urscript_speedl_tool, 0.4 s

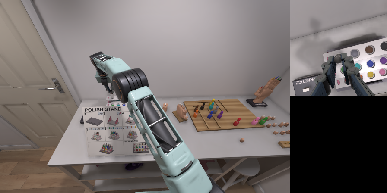R -249 513 672, -2 95 30, 100 1 5, 14. Base. Head -2 40. Camera 713, 0 65 76, 100 0 0

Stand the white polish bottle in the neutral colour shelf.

speedl(in_tool([-0.005, 0.000, 0.018, 0.00, 0.00, 0.00]), a=5)
rq_move(238)
set_base([0.000, 0.000, 0.000])
set_head([0.00, 0.00])
